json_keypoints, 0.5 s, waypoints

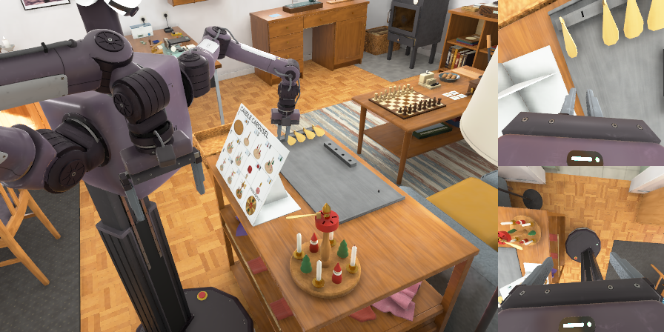R 292 -163 1242, 0 0 -100, -50 -87 0, 110. L 158 624 910, -12 -4 -99, 87 47 -13, 20. Base. Camera 690 -514 1651, -43 70 -57, 88 47 -9
{"right": {"points": [292.1, -162.7, 1362.0, 324.2, -106.7, 1241.8, 259.5, -219.4, 1242.2]}, "left": {"points": [173.0, 629.2, 1029.1, 175.8, 633.4, 907.6, 141.1, 614.6, 912.6]}, "base": [0.0, 0.0, 0.000]}

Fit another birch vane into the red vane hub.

{"right": {"points": [292.1, -163.0, 1362.1, 324.3, -107.0, 1241.9, 259.6, -219.7, 1242.3]}, "left": {"points": [76.7, 752.6, 984.7, 57.8, 741.5, 865.1, 34.4, 712.0, 878.1]}, "base": [-0.1, 0.0, 0.000]}
